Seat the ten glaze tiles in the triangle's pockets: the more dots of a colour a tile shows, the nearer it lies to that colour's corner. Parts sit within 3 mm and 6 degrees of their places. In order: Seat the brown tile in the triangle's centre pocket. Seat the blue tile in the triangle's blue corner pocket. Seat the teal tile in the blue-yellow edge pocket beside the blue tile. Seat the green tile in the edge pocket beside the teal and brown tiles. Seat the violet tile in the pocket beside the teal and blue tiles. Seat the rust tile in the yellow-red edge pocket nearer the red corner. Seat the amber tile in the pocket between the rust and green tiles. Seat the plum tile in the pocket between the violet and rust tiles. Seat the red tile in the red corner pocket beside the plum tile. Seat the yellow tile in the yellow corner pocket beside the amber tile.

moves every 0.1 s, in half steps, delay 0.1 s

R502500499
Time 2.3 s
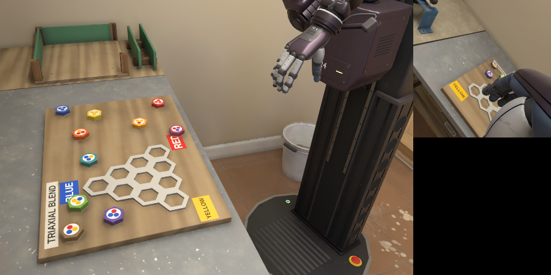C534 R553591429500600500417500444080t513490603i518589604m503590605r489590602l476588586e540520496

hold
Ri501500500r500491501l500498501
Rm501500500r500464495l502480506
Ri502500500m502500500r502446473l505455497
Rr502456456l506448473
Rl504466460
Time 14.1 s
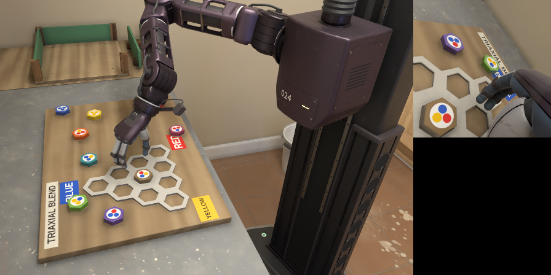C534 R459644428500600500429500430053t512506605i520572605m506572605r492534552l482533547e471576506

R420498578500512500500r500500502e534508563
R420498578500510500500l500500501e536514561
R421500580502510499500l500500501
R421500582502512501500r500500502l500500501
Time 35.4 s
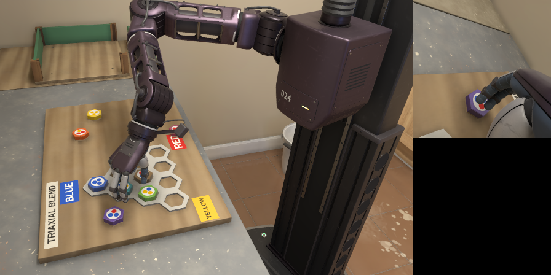C534 R463644397500600500446500416053t513507604i520572605m505573605r492534554l482533549e466577481

R456508448498482501500l500500501
R474518466499484502500
R487520483499488502500
R498514494
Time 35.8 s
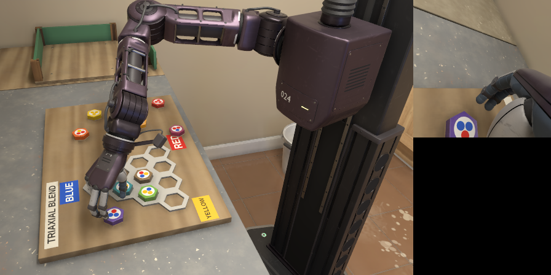C534 R455646388500600500457500410053t513507604i520572605m505573605r492534555l482533550e466577472

hold
hold
hold
R502514499t500505500i500495500m500495500
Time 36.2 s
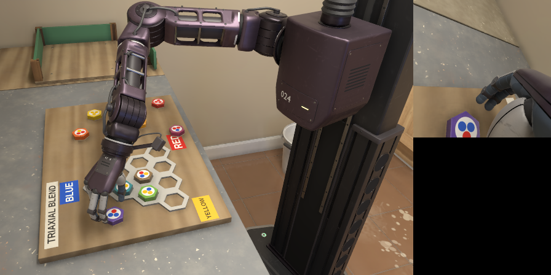C534 R455647388500600500458500409053t513507604i520572605m505573605r492534555l482533550e466578471

R502526499
R502528499t500505500i500495500m500495500
R502516499t500504500i500495500m500495500
R502508501t500504500i500495500m500495500
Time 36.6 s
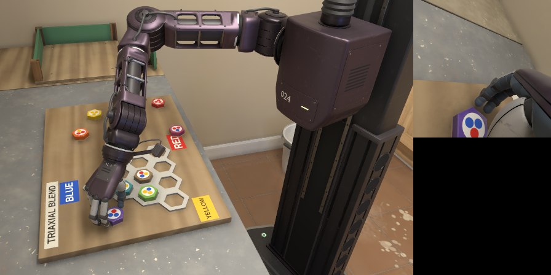C534 R455652387500600500458500409043t513511604i520567605m505567605r492534555l482533550e466581471

Rt500504500i500495500m500495500
Rt500501500i500498500m500495500
R502498499502500499500t500502500m500499500
Rt501508499i499496499m500497499r500500499l500500499
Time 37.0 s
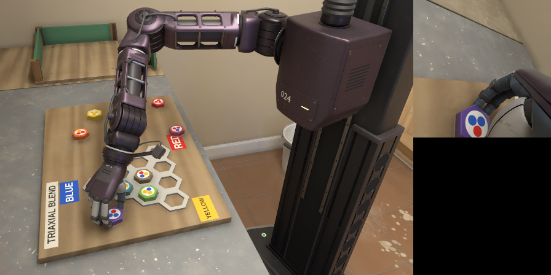C534 R455653388500600500458500409038t513513605i520563605m505563606r492534555l482533550e466581471

Rt501515498i499494499m500495498r500500498l501500498
R504500499t501516497i499493499m500493498
Rt501516497i499492499m500492498r500500498l501500498
R504496499i499491499r500500498l501500498
R502492499r500500498
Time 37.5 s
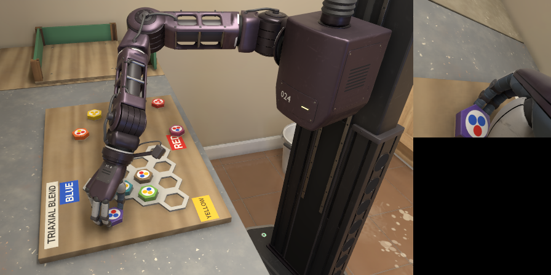C534 R455653388500600500458500409035t513515604i520563605m505563605r492534553l482533548e466581470

R501478502500504500500r500500498l500500498e500484506
R501464510500506500500e500472515
R499456534498510501500r500500498l500500498
R497460563500514500500
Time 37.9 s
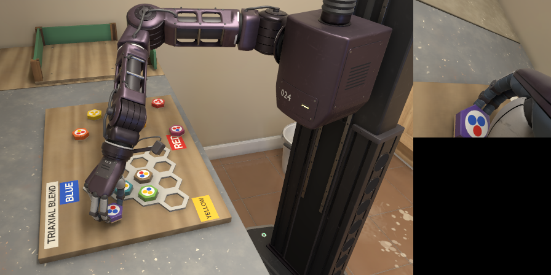C534 R455649388500600500456500410035t513515605i520562606m505562605r492534551l482533546e466578471

R493470585500518500500
R491486594500518500500t500516497r500501498l500501499
R490498598500516500500e513496590
R491504596502516499500e517500591
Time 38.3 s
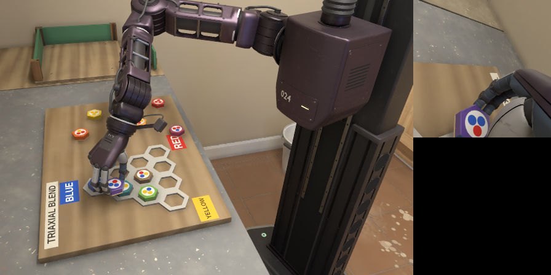C534 R453643404500600499446499416035t513515605i520562606m505562605r492534549l482533544e466576487

R493514587502516499500e519510576
R495524570502516499500i500492498r500501499l500501499
R497528542500514500500
R499526519500510500500
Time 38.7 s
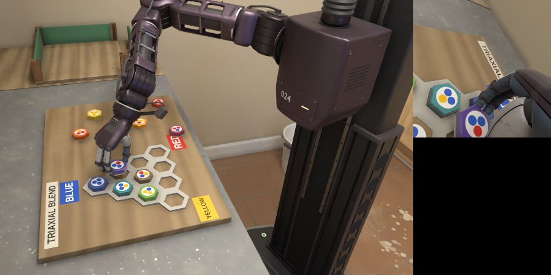C534 R451646421500600500437500422035t512515605i520562606m505563605r492535548l482534544e470577503

R501518504
hold
R502500499
hold
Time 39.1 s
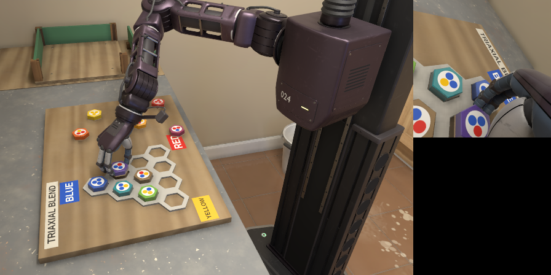C534 R451649424500600500434500425035t512515605i520562605m505563605r492536547l482535543e470580504

hold
R502502499500502500500
R502506499501504502500
R502508499501504502500t502516497
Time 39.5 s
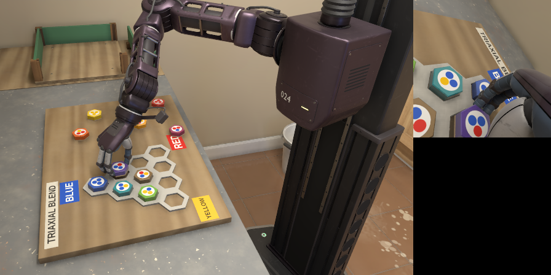C534 R451650424500600500433500426035t512515605i520562605m505563605r492536547l482535543e470580504

R504510499
R504510499
R502508499
hold
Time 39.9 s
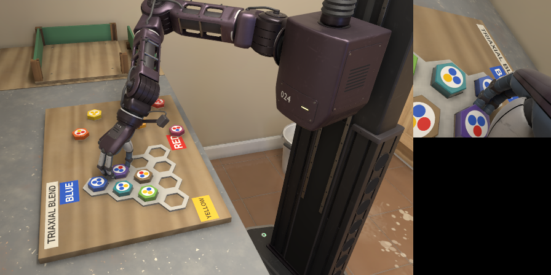C534 R451652424500600500432500427035t513515605i520562605m505562605r492536547l482535543e470581504

R502500499
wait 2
Rt501511498i499494499m500495498
Rt500503500i500498500m500498500
Rt500499500i500501500m500501500
R502498499t500497500i500504500m500504500
Rt500495500i500506500m500506500
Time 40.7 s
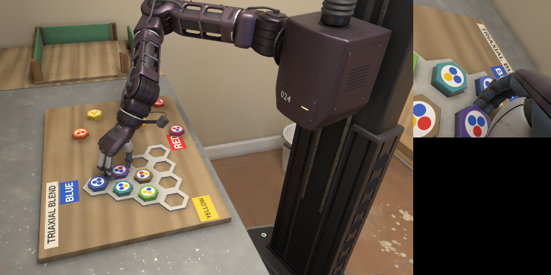C534 R451652424500600500432500427038t512513605i520563605m505564606r492536547l482535543e470582504

R502494499t500492500i500509500m500509500r500499504l500499503
R501480502502502499500t500495500i500506500m500506500r500499503
R494464508r500498504l500498505
R475458528500506500500r500499504
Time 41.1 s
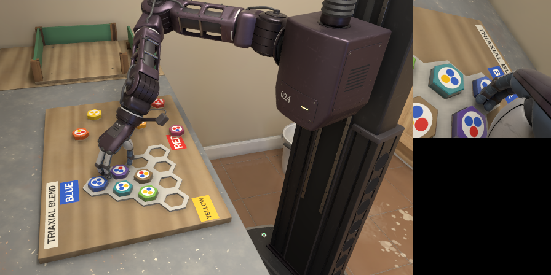C534 R451650425500600500432500427053t512506605i520572605m505572606r492535550l482534546e470581504

R454462550500508500500l500500502e519478547
R440474569500508500500r500501503l501500501
R434488576500508500500r500500502l501500501
R431500579500508500500
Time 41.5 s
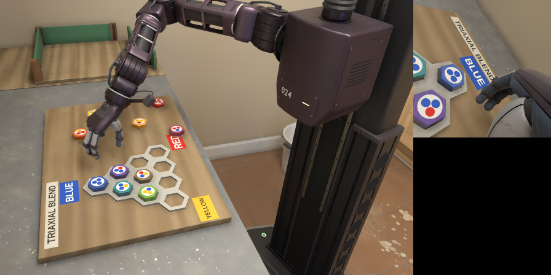C534 R441644435500600500428500430053t512506605i520572605m505572605r492534554l482533548e473577512

R428498578500508500500l500500501
R430498578501508502500l500500501
R432500577501510502500
R436504570501510502500
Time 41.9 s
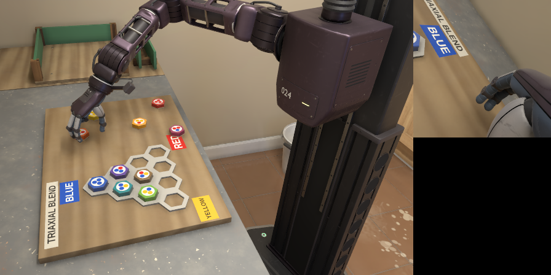C534 R427644452500600500424500435053t512506605i520572605m505572605r492534555l482533550e478578520

R446508559500508500500
R463516539500506500500
R481522522502506499500
hold
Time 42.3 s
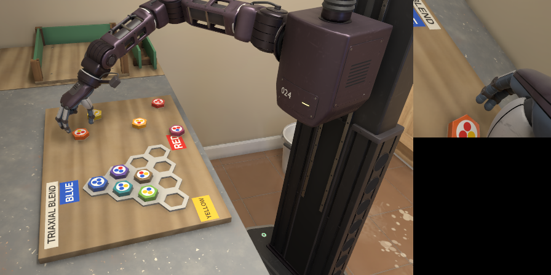C534 R417646462501600500421500439053t512506605i520572605m505572605r492534555l482533550e479579522

hold
R502500499501500502500
hold
hold
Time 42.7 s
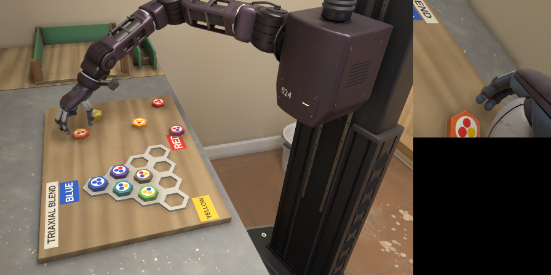C534 R416648463500600500420500440053t512506605i520572605m505572605r492534555l482533550e479580521

R504512499t500505500i500495500m500495500
R504524499
R501526498i500495500m500495500
R501518498t500504500i500495500m500495500
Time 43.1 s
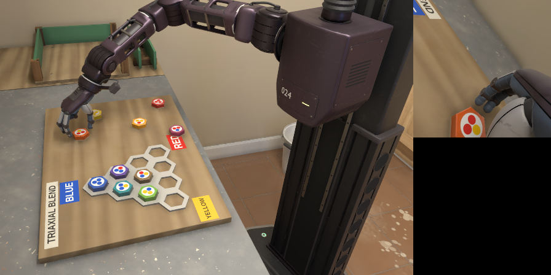C534 R416651463500600500420500440045t512510605i520568605m505568606r492534555l482533550e478580521

Rt500504500i500495500m500495500
R504502499500498500500t500504500i500495500m500495500
Rt500504500i500494500m500495500
Rt500501500i499499500m500499500
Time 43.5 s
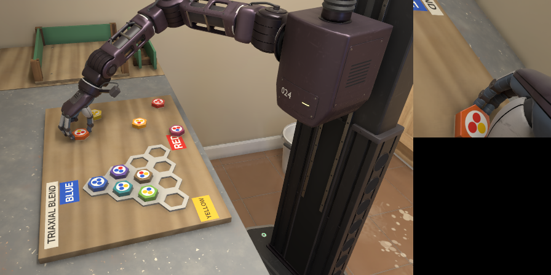C534 R416653463500600500421500439038t512513605i520563606m505563606r492534555l482533550e478581520

Rt501507499i499497499m500497499r500500499l500500499
Rt501514498i499495499m500495498r500500498l500500498
Rt501517497i499493499m500493498r500500497l501500498
R502498499t501515497l501500498
R502496499t501516497i499491498m500492498r500500498l501500498
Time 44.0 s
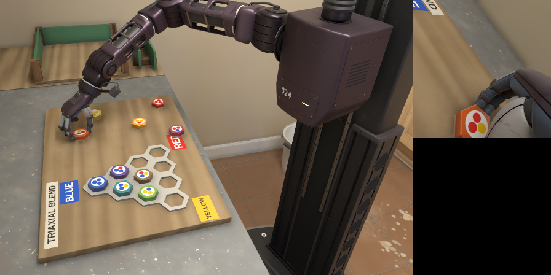C534 R416653463500600500421500439036t513514605i520562605m505562605r492534553l482533548e478581520

R502492499r500500498l500500498
R503478497500492500500r500500498l500500498
R509466493500484500500
R527458484500474500500r500500498l500500498
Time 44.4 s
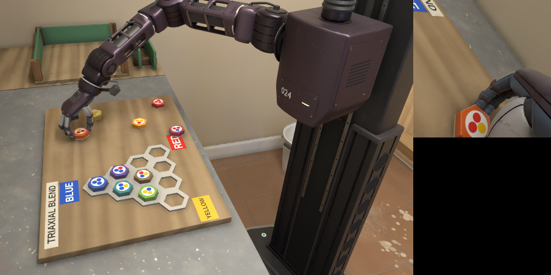C534 R417651463500600500422501438035t513514604i520562605m505562605r492534551l483533546e478581520

R549460476500466500500
R568470467500462500500
R579482462500462500500r499501498l500501499
R582494459500460500500
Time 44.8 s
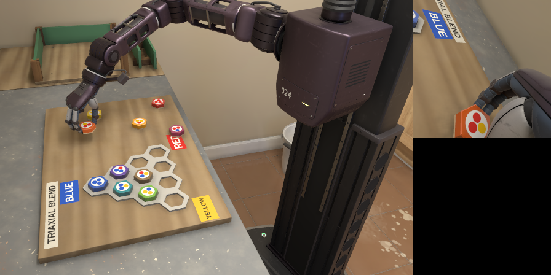C534 R425644459500600500437500422035t513514604i520562605m505562605r492533549l482533544e481579524

R582498459500460500500
R582500459499460498500
R584500458499460498500
R582500459499460498500e495496497
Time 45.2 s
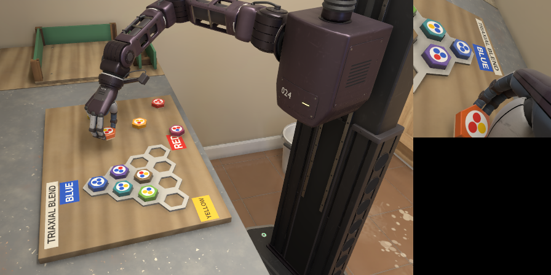C534 R441643451500600501461500408035t513514604i520562605m505562605r491534548l482534543e482580526

R582498459500462500500e492494494
R582498459500462500500e491496490
R582500460499462498500e487498485
R582502459499460498500e484498480
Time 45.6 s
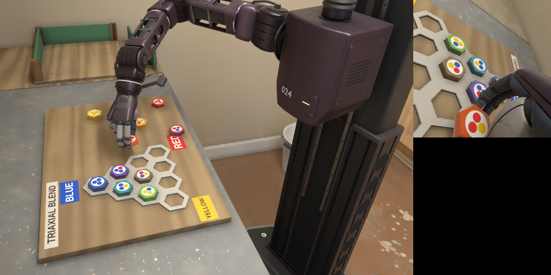C534 R457643442499600500487500401035t513514604i520562605m505562605r491534548l482534543e481579524

R578506460500460500500e480498472
R569516464500460500500e479504469
R558524471499462498500e478508467
R536528482499470498500e482508472
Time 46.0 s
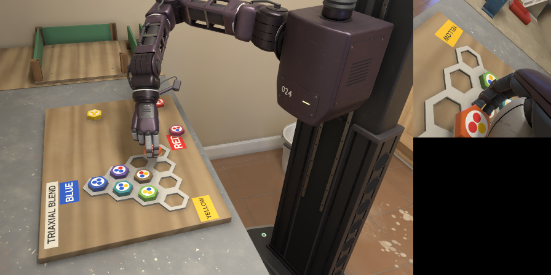C534 R472644435499600500515500401035t513514604i520562605m505562605r491534548l482534543e477579519

R516524491500478500500
R505516496500488500500
hold
hold
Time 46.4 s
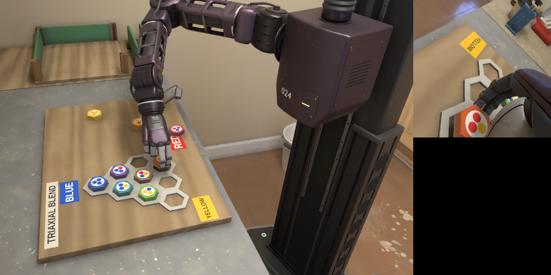C534 R477649432500600500531500405035t513514604i520562605m505562605r491534548l482534543e475581514

hold
R502502499
R502506501t500516497i500492499r500501499l500501499
R502510501500498500500
R502512499
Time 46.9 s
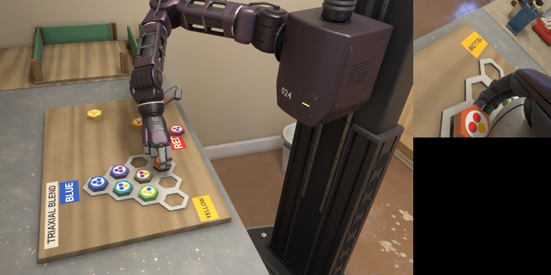C534 R477650432500600500531500405035t512514604i520562605m505562605r491535547l482534543e475581514

R501512498
hold
R502504499
hold
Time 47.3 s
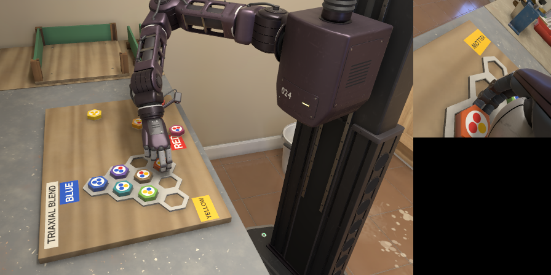C534 R477652432500600500532500405035t512514604i521562606m506562606r491535547l482535543e474582513

hold
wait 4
Rt502516497m499491497r500501500
hold
hold
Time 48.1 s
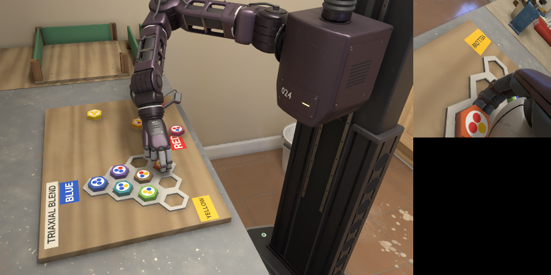C534 R477653432500600500532500405035t512514604i521562606m505562605r492536547l482535543e474582513

Rt501510499i499495499m500494499
Rt500503500i500499500m500499500
Rt500499500i500502500m500502500
Rt500497500i500504500m500504500
Rt500494500i500508500m500507500r500499501l500500501
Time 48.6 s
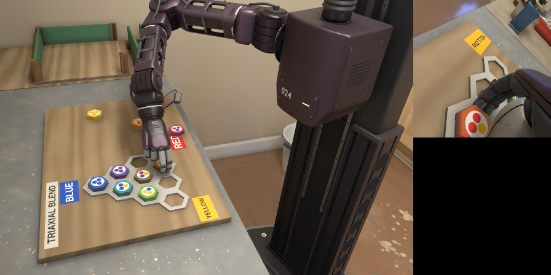C534 R477653432500600500532500405038t512512605i520563606m505563606r492536547l482535543e474582513

R502496499t500491500i500509500m500510500r500498503l500499502
R500480500500506500500t500495500m500510500r500498505l501498503
R496464507500516500500i500503500m500505500r500499505l501499504
R484456533500526500500t501501500m500500499r500500503
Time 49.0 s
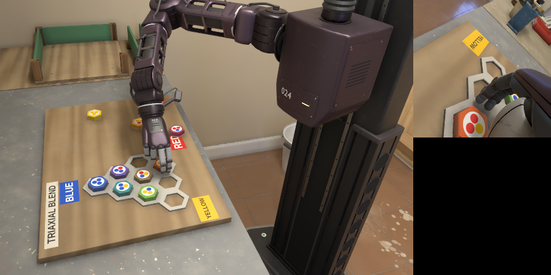C534 R477650433500600500530500405055t512505605i520572606m505574605r492534551l482533545e475581514

R474460563500534500500m500498500r500500502l500500502
R463474585500538500500r500500502
R457488593500538500500l500500501
R456498595501538502500r500500502l500500501
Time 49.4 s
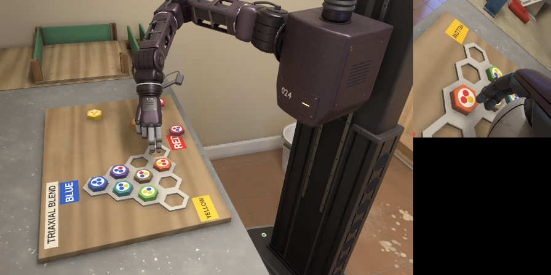C534 R471644446500600500506499400054t513506605i520573606m505573605r492534554l482533548e484580528

R456500595502538501500l500500501
R455500593502538499500l500500501
R457502591502538499500l500500501
R461506584500538500500e560514535
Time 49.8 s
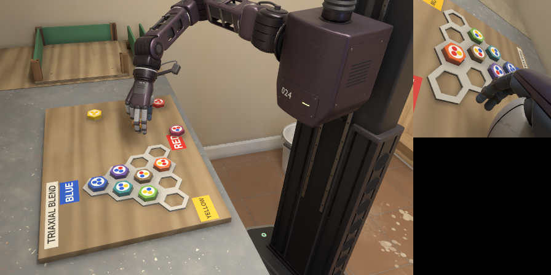C534 R461644466500600500479500402053t513506605i520573606m505572605r492534555l482533549e498582541

R466510572501536502500
R476516548500530500500l501500501
R489522526502522499500
R496516509
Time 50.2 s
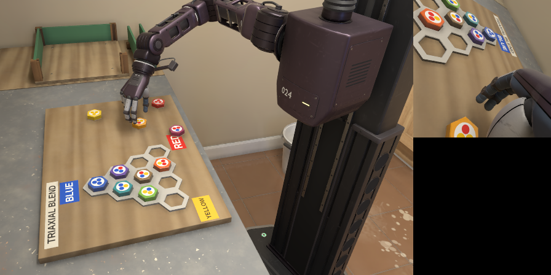C534 R455646479500600499457500410053t513506605i520573606m505572605r492534555l482533550e508585546

hold
hold
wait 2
R501500496500502500500
R499498496
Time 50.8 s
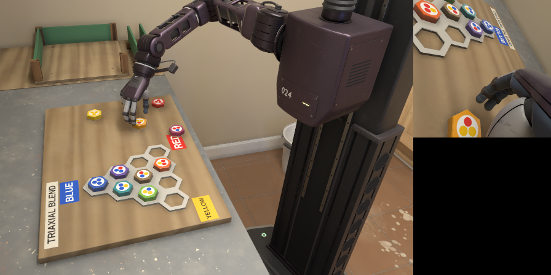C534 R455648480500600500455500411053t513506605i520573606m505572605r492534555l483533550e508585547

R499498496
hold
R501500498
hold
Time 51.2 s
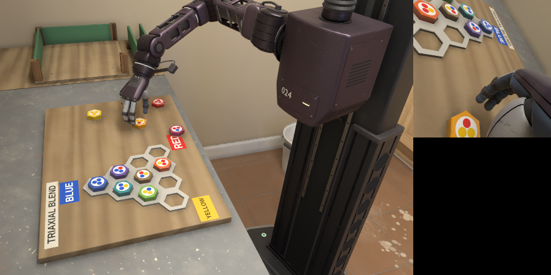C534 R455648479500600500454500411053t513506605i520573606m505572605r492534555l483533550e508584546

hold
R501514498t500504500i499497500m500495500
R501526498
R499526498t500504500i500497500m500495500
R499518498t500504500i500497500m500495500
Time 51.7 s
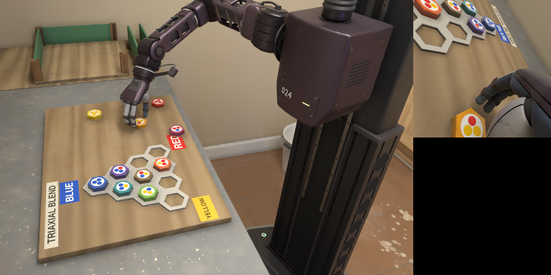C534 R455651479500600500454500411047t513509605i520570606m505568605r492534555l483533550e507584546

Rt500504500i500496500m500495500
Rt500504500i500496500m500495500
Rt500504500i500495500m500495500
Rt500499500i500495500m500499500
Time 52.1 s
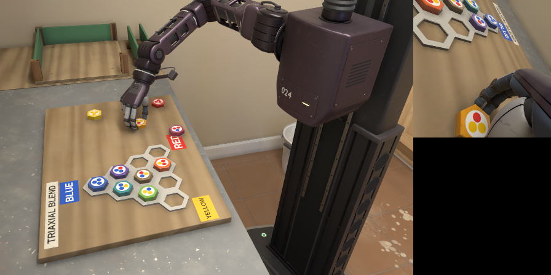C534 R455653479500600500454500411039t513513605i520566606m505563606r492534555l483533550e506584545

Ri500494500
R502500499i500494500
Rt500504499i500498499m500497499
Rt500511499i500497499m500495499r500500499l500500499
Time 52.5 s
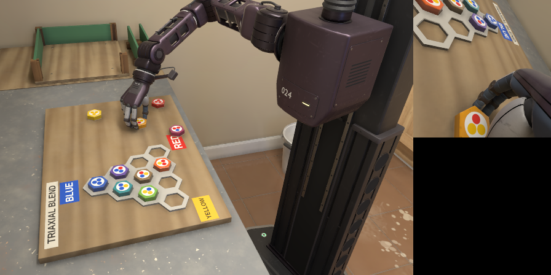C534 R455653479500600500454500411038t513511605i520561606m505563606r492534555l483533550e506584545

R501498498t501517497i499494498m500493498r500500497l500500498
R501492496500498500500t501517498i499493499m500493498
R502474493500494500500t501517497i499491498m500491497l500500498
R506460486501486502500t501516497r500500498l500500498
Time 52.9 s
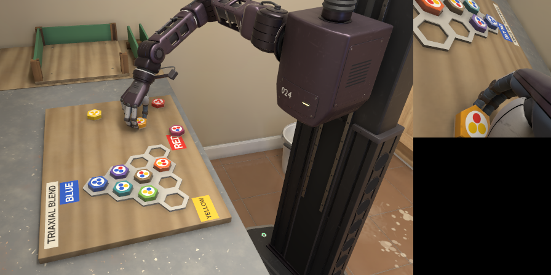C534 R455652479500600500455500411035t513514605i520561605m505562605r492534553l482533548e506584546

R519456457500478500500r500500498
R533462426500472500500r500500498l501500498
R542476403500468500500
R545490394500468500500r500500498l500501498
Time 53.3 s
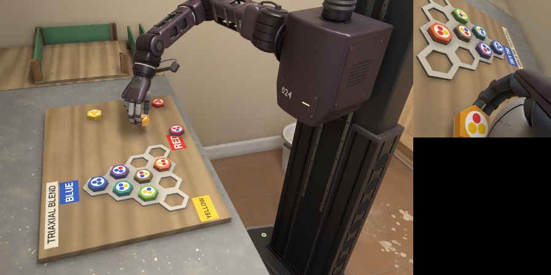C534 R459644469500600500469500405035t513513604i520561605m505561605r492534551l482533546e504583544

R547498392500468500500
R549498391500468500500
R549498391500468500500t502516497r500501498l500501498e421486424
R549500391499468498500e421484412
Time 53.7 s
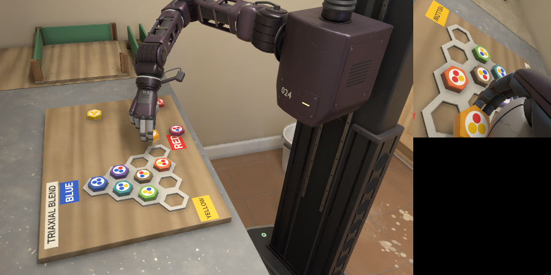C534 R469643448500600500492500400035t513513604i520561605m505561605r492534549l482534544e489581534

R547500393499468498500e430486405
R548504395500468500500e437488399
R544512405498466501500r499501499
R536520421498468501500
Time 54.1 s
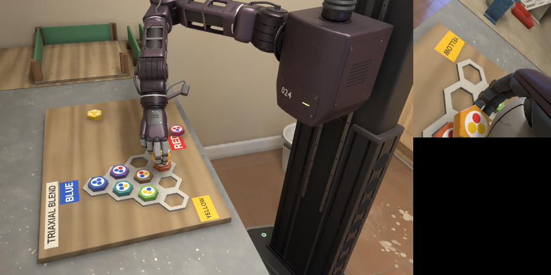C534 R478644426500600501515501401035t514513605i520561605m505561605r492534548l482535543e474578514

R523528450498474501500
R512530476500482500500
R504520493500490500500
hold
